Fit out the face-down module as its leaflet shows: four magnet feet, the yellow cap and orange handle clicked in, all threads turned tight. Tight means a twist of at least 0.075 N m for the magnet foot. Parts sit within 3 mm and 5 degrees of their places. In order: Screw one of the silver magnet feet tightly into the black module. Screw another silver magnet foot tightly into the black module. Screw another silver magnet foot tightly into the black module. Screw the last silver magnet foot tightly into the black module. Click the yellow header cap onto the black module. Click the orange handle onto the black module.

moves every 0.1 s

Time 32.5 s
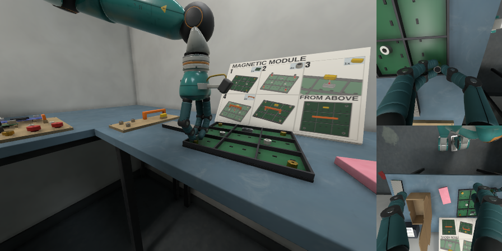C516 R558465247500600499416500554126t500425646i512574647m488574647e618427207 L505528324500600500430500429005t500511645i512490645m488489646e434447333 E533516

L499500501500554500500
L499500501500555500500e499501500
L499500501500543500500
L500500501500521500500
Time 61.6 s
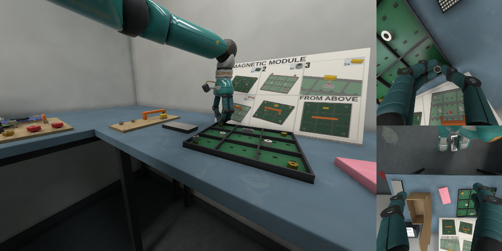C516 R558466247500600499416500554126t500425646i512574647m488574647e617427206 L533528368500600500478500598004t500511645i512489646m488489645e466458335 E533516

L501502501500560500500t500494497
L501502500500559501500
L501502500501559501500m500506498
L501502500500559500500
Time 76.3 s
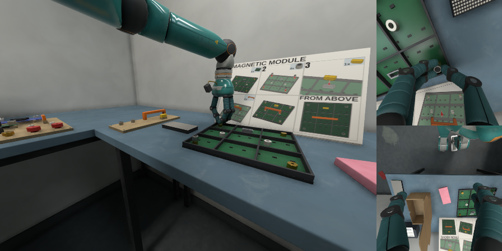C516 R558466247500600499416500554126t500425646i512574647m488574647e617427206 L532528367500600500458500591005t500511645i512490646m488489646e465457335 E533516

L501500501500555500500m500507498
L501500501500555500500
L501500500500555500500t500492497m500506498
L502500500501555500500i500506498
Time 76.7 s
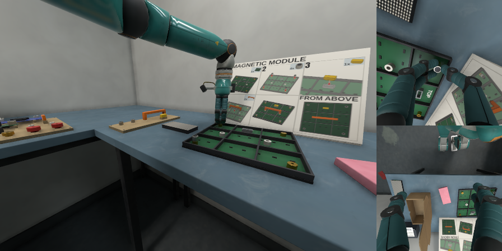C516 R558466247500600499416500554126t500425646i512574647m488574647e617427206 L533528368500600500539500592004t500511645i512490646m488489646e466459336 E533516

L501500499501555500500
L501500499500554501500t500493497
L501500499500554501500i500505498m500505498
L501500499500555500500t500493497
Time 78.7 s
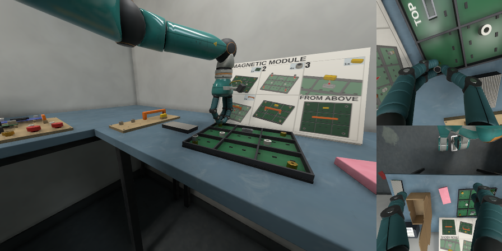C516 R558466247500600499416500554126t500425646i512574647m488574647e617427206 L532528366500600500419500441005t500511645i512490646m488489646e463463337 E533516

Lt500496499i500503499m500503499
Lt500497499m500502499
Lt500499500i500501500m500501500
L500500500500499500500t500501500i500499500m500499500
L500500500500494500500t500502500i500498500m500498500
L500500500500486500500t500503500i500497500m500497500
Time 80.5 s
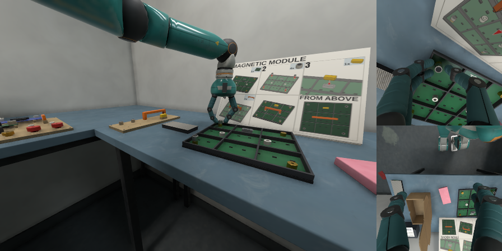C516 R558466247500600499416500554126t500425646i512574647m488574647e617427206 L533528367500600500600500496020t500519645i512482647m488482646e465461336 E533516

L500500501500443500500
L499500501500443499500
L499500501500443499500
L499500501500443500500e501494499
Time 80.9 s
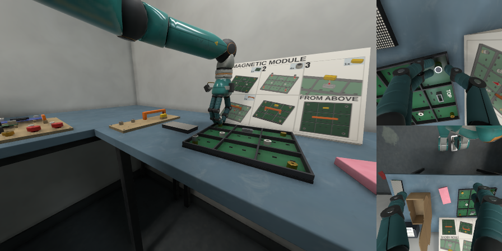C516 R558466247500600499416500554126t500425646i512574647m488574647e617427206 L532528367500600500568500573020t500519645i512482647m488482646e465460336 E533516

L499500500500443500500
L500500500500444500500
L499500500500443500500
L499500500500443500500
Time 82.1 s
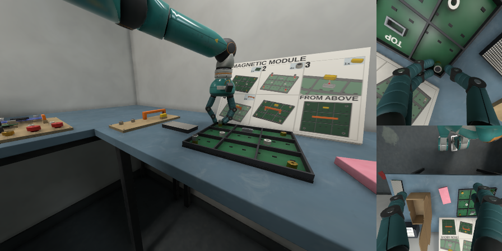C516 R558466247500600499416500554126t500425646i512574647m488574647e617426206 L532528367500600500400500501020t500519645i512482647m488482646e465454335 E533516

L500500500500498500500
hold
hold
Lt500496500i500504500m500503500
Lt500495500i500505500m500504500
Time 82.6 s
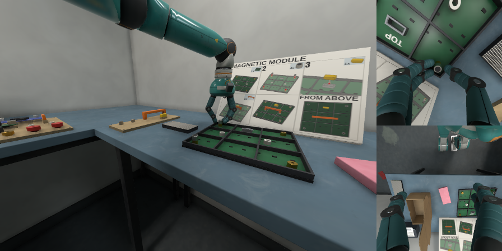C516 R558466247500600499416500554126t500425646i512574647m488574647e617426206 L532528367500600500400500500017t500517645i512483647m488483646e465454335 E533516

Lt500495500i500505500
Lt500495500i500505500m500504500
Lt500497500m500504500
Lm500504500
Lt500496498i500503498m500501499
Lt500493497i500505498m500503499
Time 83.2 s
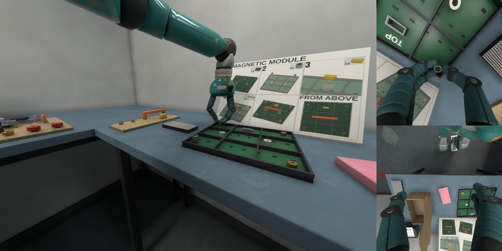C516 R558466247500600499416500554126t500425646i512574647m488574647e617426206 L532528367500600500400500500008t500513646i512488647m488487646e465454335 E533516

L500500500500503500500m500503498
L500500501500517500500t500493497m500504498
L500500501500533500500i500505498
L500500502500545500500t500492497i500506498m500505499
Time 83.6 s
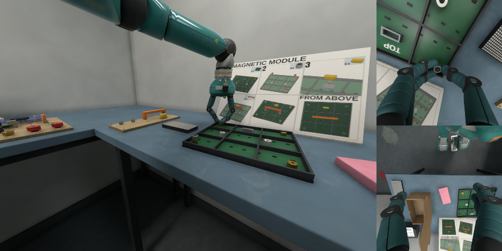C516 R558466247500600499416500554126t500425646i512574647m488574647e617426206 L532528367500600500403500525006t500511645i512489646m488488646e465455335 E533516

L500500502500551500500
L501500501500554501500t500491496i500507497m500506498
L501500501500555501500t500491496i500508497m500507497
L501500501500555500500t500490496m500508497
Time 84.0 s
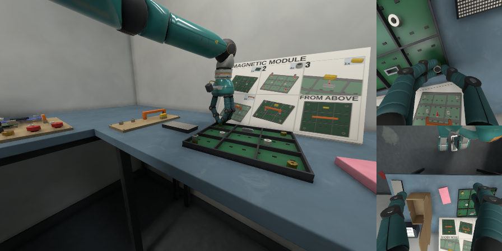C516 R558466247500600499416500554126t500425646i512574647m488574647e617426206 L532528368500600500450500587005t500511645i512489646m488488646e465457336 E533516

L501500501500555500500t500491496m500507497
L501500500500555500500e502500500
L502500500500554501500
L502500500501555501500i500506498m500506498
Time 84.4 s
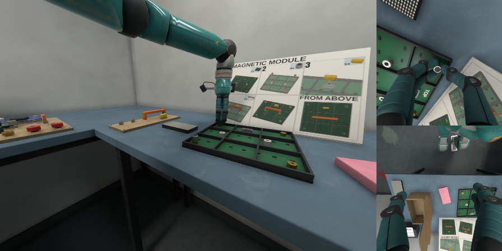C516 R558466247500600499416500554126t500425646i512574647m488574647e617426206 L533528368500600500530500596005t500511645i512490646m488488646e466459336 E533516

L501500499500555500500
L501500499500554500500
L501500499500555500500
L501500499500555500500t500492497
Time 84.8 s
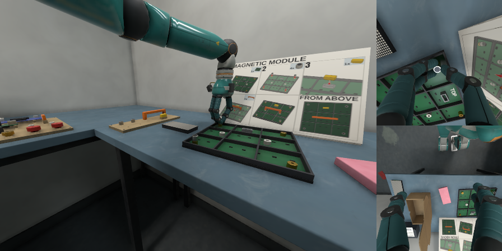C516 R558466247500600499416500554126t500425646i512574647m488574647e617427206 L533528367500600500590500543005t500511645i512490646m488488646e466460336 E533516

L500500499500555500500
L500500499500555500500
L500500499500555501500i500506498m500506498
L499500499500555501500
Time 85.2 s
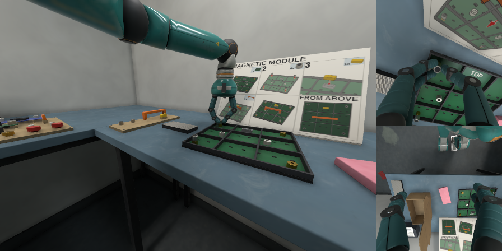C516 R558466247500600499416500554126t500425646i512574647m488574647e617427206 L533528367500600500593500463005t500511645i512490646m488488646e465462336 E533516

L499500499500555500500t500493497i500505498m500505498e497498500
L499500499500555500500
L499500499500555500500
L498501499500555500500i500504498
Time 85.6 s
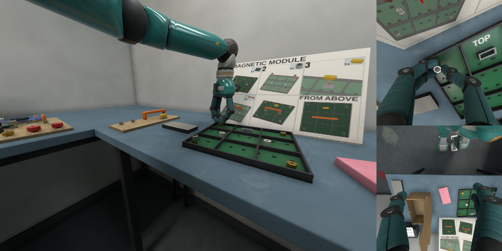C516 R558466247500600499416500554126t500425646i512574647m488574647e617427206 L533528366500600500537500407005t500511645i512490646m488488646e464462336 E533516

L498501500500556500500t500494497
L498500500500555501500
L499500500500554501500t500493497i500505498
L499501501500555501500t500492497i500506498m500506498
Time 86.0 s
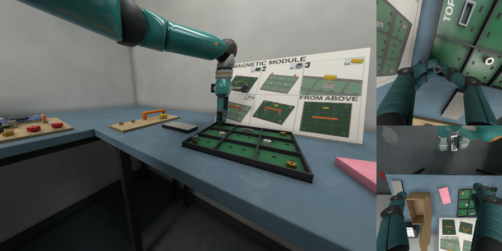C516 R558466247500600499416500554126t500425646i512574647m488574647e617427206 L532528366500600500456500410005t500511645i512489646m488488646e463463336 E533516

L499500501500551500500t500491496i500507498m500507498
L499500501500532500500
L500500500500512500500
Li500506498
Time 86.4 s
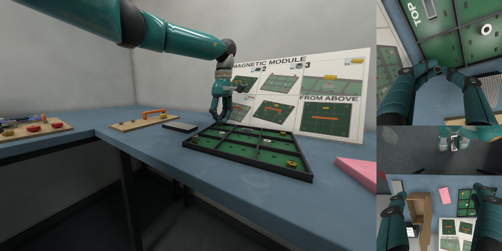C516 R558466247500600499416500554126t500425646i512574647m488574647e617427206 L532528366500600501419500442005t500511645i512490646m488488646e463464337 E533516

Lt500492497i500505498m500506498
Lt500494498i500504499m500504499
Lt500498499i500501499m500501499
L500500500500499500500t500501500i500499500m500499500
L500500500500494500500t500502500i500498500m500498500
L500500500500487500500t500503500i500497500m500497500
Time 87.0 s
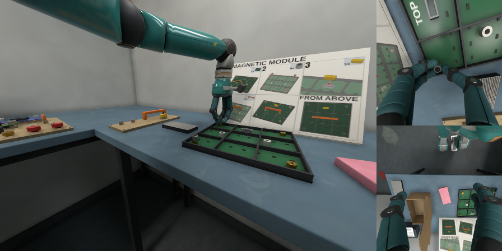C516 R558466247500600499416500554126t500425646i512574647m488574647e617427206 L532528366500600501423501437009t500513645i512488646m488486646e463464337 E533516

L501500500499470500500t500504500i500495500m500496500e502496499
L501500500500453500500t500505500i500493500m500495500
L501499500500445500500m500497500
L501500500500443499500i500497500m500499500
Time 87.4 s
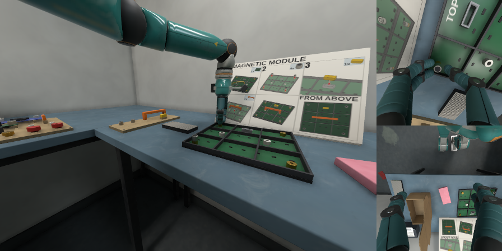C516 R558466247500600499416500554126t500425646i512574647m488574647e617427206 L532528366500600500481500402019t500518645i512482646m488482646e464463336 E533516

L501500501500443499500
L501500501500443500500t500501500
L501500501500443500500
L501500501500443500500e502495499
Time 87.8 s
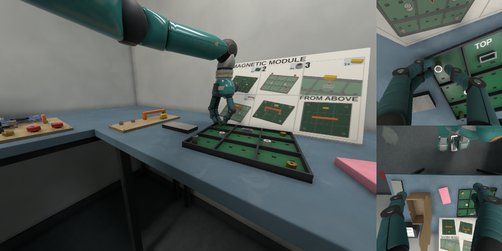C516 R558466247500600499416500554126t500425646i512574647m488574647e617427206 L533528367500600500561500421020t500519645i512482646m488482646e464463336 E533516

L501500501500444500500
L501500501500444500500
L500500501501444500500
L499500501501444500500
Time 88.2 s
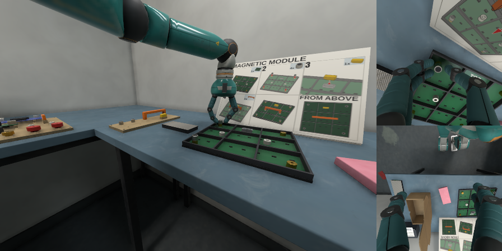C516 R558466247500600499416500554126t500425646i512574647m488574647e617427206 L533528367499600500600501494020t500519645i512482646m488482646e465461336 E533516

L499500501500444499500
L500500501500443499500
L500500501500443500500e502496499
L499500501500448500500
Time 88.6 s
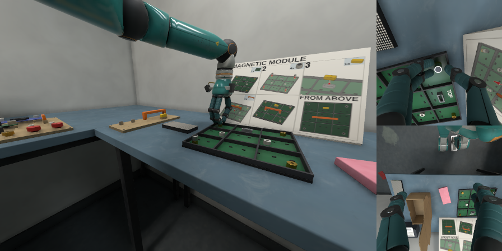C516 R558466247500600499416500554126t500425646i512574647m488574647e617426206 L533528367500600500571500570020t500519645i512482646m488482646e465460336 E533516

L499500500500467500500
L500500500500488500500
hold
L500500500
Lt500496500i500504500m500504500
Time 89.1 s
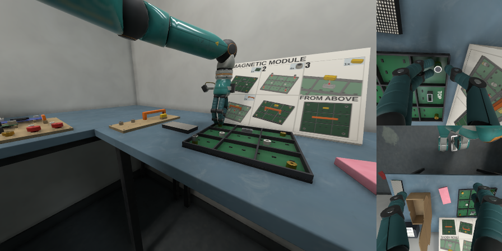C516 R558466247500600499416501554126t500425646i512574647m488574647e617427206 L533528367500600500556500583020t500519645i512482646m488482646e465460336 E533516

L500500500t500495500
L501500501t500495500i500505500m500504500
Lt500495500i500505500m500504500
L501500500t500499500i500502500m500501500
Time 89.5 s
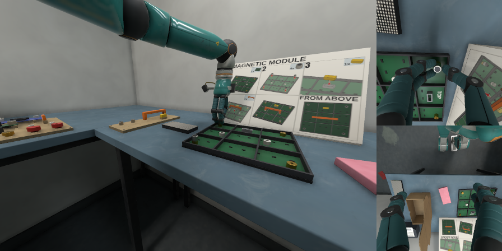C516 R558466247500600499416500554126t500425646i512574647m488574647e617427206 L533528368500600500556500583010t500514645i512486647m488486646e466460336 E533516

Lt500497499i500502499m500503499
Lt500493497i500505498m500506498
L500500500500501500500t500491496i500506497m500507497
L500500500500505500500
L501500499500517500500t500492497i500507498m500507498
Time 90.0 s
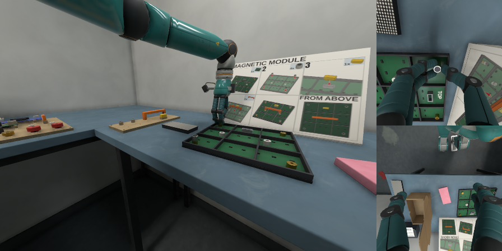C516 R558466247500600499416500554126t500425646i512574647m488574647e617427206 L533528368500600500559500581006t500511645i512488646m488488646e466460336 E533516

L501499499500531500500t500491497
L501499499500543500500i500507498
L501500498500549500500t500491496
L501500498500551500500t500491496i500508497m500508497
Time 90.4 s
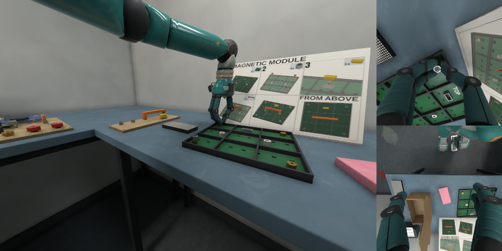C516 R558466247500600499416500554126t500425646i512574647m488574647e617427206 L533528367500600500594500535005t500511645i512489646m488489646e466461336 E533516

L501500498500552500500e500499500
L500500498500552500500
L500500499500552500500
L499500499500552501500t500492497i500506498m500507498
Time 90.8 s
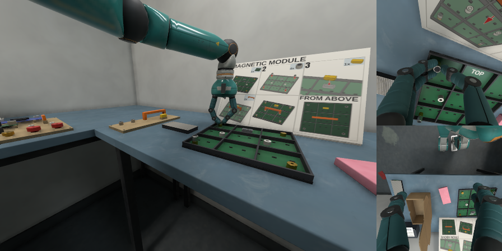C516 R558466247500600499416500554126t500425646i512574647m488574647e617427206 L533528366500600500591500459005t500511645i512489646m488489646e465462336 E533516

L499500499500552501500m500506498
L499501499500552500500t500493497i500504498m500505498
L499501499500550500500
L499501500500539500500i500504499
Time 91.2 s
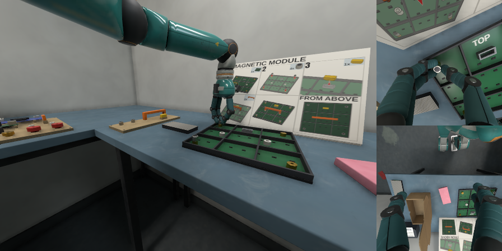C516 R558466247500600499416500554126t500425646i512574647m488574647e617427206 L533528366500600500537500407005t500511645i512489646m488489646e464463336 E533516

L499501500500526500500t500495498i500503499m500504498
L500500500500513500500
Li500504499
Lt500496498i500503499m500504499
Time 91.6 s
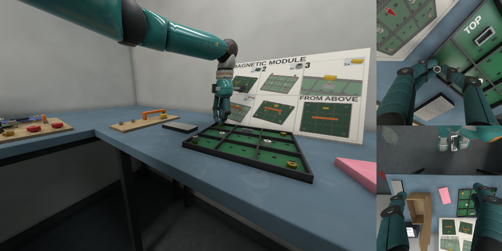C516 R558466247500600499416500554126t500425646i512574647m488574647e617427206 L533528366500600500514500401005t500511645i512489646m488489646e464463336 E533516

L500501500500500500500
Lt500494497i500505498m500506498
Lt500488495i500509497m500510496
L500500500500501500500t500484493i500512496m500513495
L500500500500506500500
L500500501500512500500i500511495m500513495
L500501501500518500500
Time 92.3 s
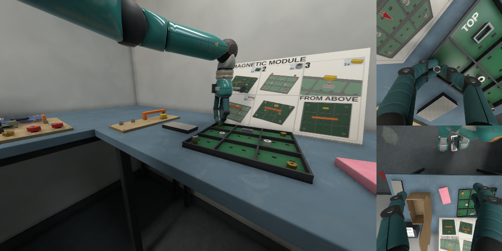C516 R558466247500600499416500554126t500425646i512574647m488574647e617427206 L533528366500600500504500400003t500510645i512490646m488489646e464463336 E533516

L500501500500524500500
L499500500500531500500t500484492i500511495m500513494
L499501500500534501500t500482490i500513494m500515493
L500501500500530501500t500483491m500514494
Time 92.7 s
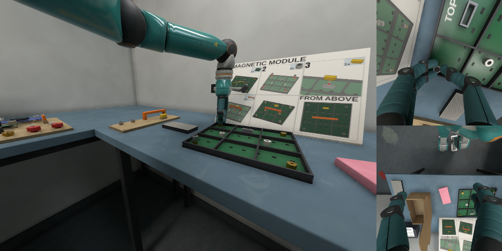C516 R558466247500600499416500554126t500425646i512574647m488574647e617427206 L532529366500600500462500407003t500510645i512490646m488490646e463464336 E533516

L500500500500523500500t500482491m500514494
L500500500499518500500t500480489i500515493m500516493e501498500
L499501500499513500500t500479488i500517492m500517492
L500500500500508500500
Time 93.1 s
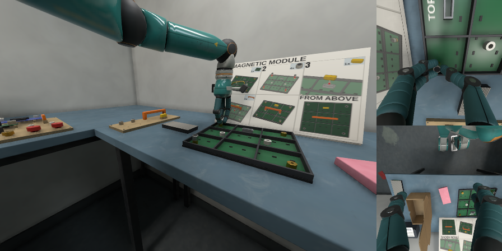C516 R558466247500600499416500554126t500425646i512574647m488574647e617427206 L532528366500600500438500422002t500509644i512490646m488490646e464463336 E533516

L500500500500505500500
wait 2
Lt500484492i500513495m500512495
Lt500494497i500505498m500504498
Lt500501500i500499500m500499500
Lt500502500i500498500m500498500
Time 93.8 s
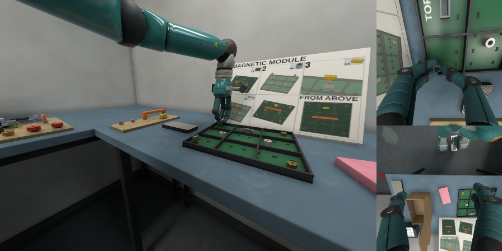C516 R558466247500600499416500554126t500425646i512574647m488574647e617427206 L532528366500600500435500424005t500511645i512488646m488490646e463463336 E533516

Lt500503500i500497500m500497500
Lt500504500i500496500m500495500
Lt500507500i500494500m500492500
Li500494500m500492501
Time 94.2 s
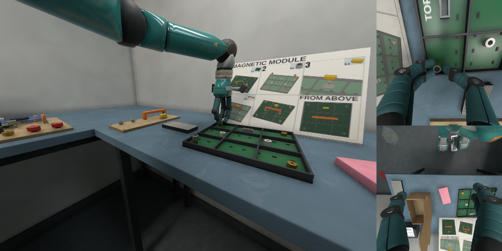C516 R558466247500600499416500554126t500425646i512574647m488574647e617427206 L532528366500600500435500424016t500517645i512483646m488484646e463463336 E533516

Lt500504501i500497500m500494501
Lm500498501
hold
L500499500m500501500
L499497500
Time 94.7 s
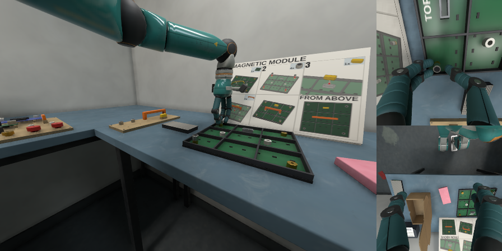C516 R558466247500600499416500554126t500425646i512574647m488574647e617427206 L532528366500600500435500424021t500519646i512481646m488481647e464463336 E533516

L498488500500496500500
L495479501500491500500
L485478502500484500500
L472482504500476500500
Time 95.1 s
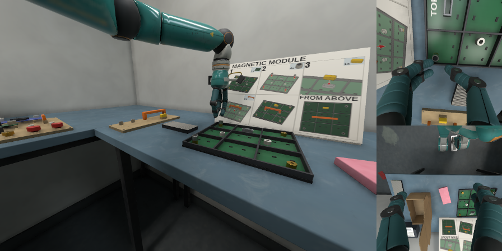C516 R558466247500600499416500554126t500425646i512574647m488574647e617427206 L527520367500600500449500414021t500519646i512481646m488481647e460460337 E533516

L457485506500468500500
L447489507500462500500
L443491508500459500500
L443492508499459500500e453488491
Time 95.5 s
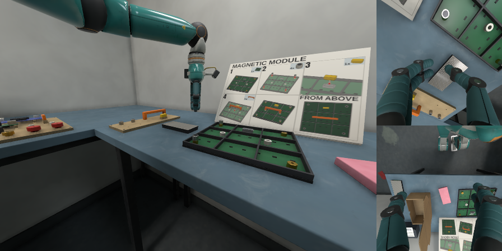C516 R558466247500600499416500554126t500425646i512574647m488574647e618427206 L505515370500600501504501400021t500519646i512481646m488481647e441456336 E533516

L442492508499459500500
L443492508500459500500
L442493508500459500500
L443492508500459500500
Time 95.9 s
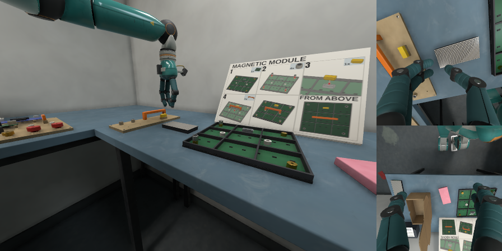C516 R558466247500600499416500554126t500425646i512574647m488574647e617427206 L480512374500600501561500421021t500519646i512481646m488481647e421452330 E533516

L443492508500459500500
L444493508499460500500
L446494508499462500500
L450496507500465500500
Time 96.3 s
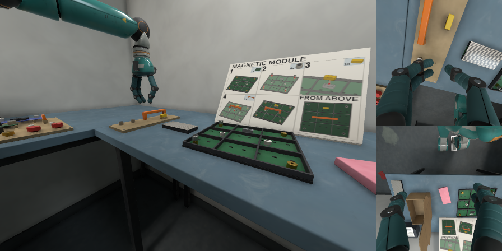C516 R558466247500600499416500554126t500425646i512574647m488574647e618427206 L456509377501600500595499469021t500519646i512481646m488481647e407450322 E533516

L458501505500470501500
L468507504500476501500
L481517503500486500500
L491522502500495500500
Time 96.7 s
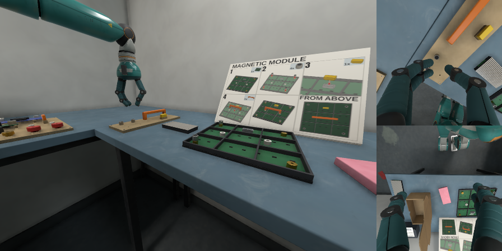C516 R558466247500600499416500554126t500425646i512574647m488574647e617427206 L444514379500600500600500498021t500519646i512481646m488481647e401450318 E533516

L496520501
L499514500
L500508500
L501504500
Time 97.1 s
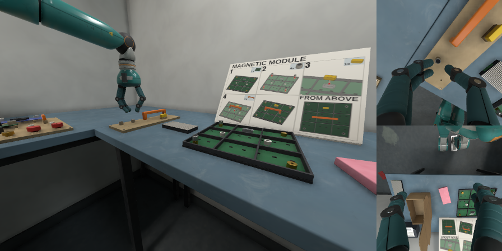C516 R558466247500600499416500554126t500425646i512574647m488574647e617427206 L443519379500600500600500498021t500519646i512481646m488481647e401451318 E533516

hold
hold
hold
L500506500
L500513500
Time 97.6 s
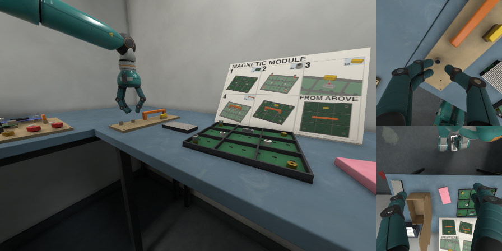C516 R558466247500600499416500554126t500425646i512574647m488574647e617427206 L444521379500600500600500498021t500519646i512481646m488481647e401451318 E533516

L500517499
L500516499
L500514500
L500511500
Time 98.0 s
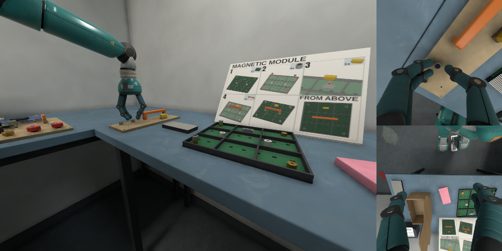C516 R558466247500600499416500554126t500425646i512574647m488574647e617427206 L444527379500600500600500498021t500519646i512481646m488481647e401453319 E533516

L500508500
L500505500
hold
hold
Lt500495500i500504500m500505500
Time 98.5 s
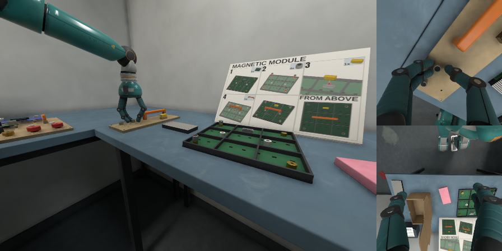C516 R558466247500600499416500554126t500425646i512574647m488574647e617427206 L444530379500600500600500498021t500519646i512481646m488481647e401454320 E533516

hold
Lt500495500i500504500m500505500
Lt500495500i500504500m500505500
L500500500i500504500m500504500
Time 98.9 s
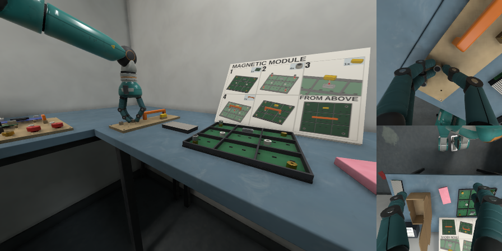C516 R558466247500600499416500554126t500425646i512574647m488574647e617427206 L444530379500600500600500498011t500514646i512485646m488486647e401453320 E533516

Li500504500
Lt500496498i500502499m500503498
Lt500491496i500505498m500507497
Lt500490496
